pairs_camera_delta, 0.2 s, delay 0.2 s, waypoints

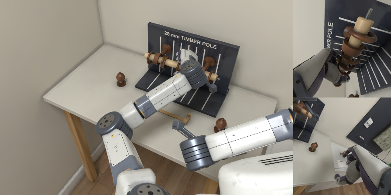R 248 157 800, 29 52 81, 76 -63 13, 43, tips 15 7 119, 15 86 120, 6 44 74, -10 40 66, -21 39 59. L 138 -129 1090, -41 12 90, -46 83 -32, 36, tips 15 -11 125, 16 -81 126, 6 -43 71, -10 -41 64, -22 -40 58. Base. Camera 866, -2 -70 -71

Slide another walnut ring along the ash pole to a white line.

R: position x=+0 y=+0 z=+0 rotation rx=+0.0 ry=-0.2 rz=-0.3 thumb thumb_x=+0 thumb_y=+0 thumb_z=+0 middle middle_x=+0 middle_y=+0 middle_z=+0 little little_x=+0 little_y=+0 little_z=+0 | L: position x=-1 y=-1 z=+0 rotation rx=-0.1 ry=-0.6 rz=-0.5 grip=-2 thumb thumb_x=+0 thumb_y=-1 thumb_z=+0 middle middle_x=+0 middle_y=+0 middle_z=+1 ring ring_x=+0 ring_y=+0 ring_z=+0 little little_x=+0 little_y=+0 little_z=+0 | base forward=+0 left=+0 turn_left=+0.0
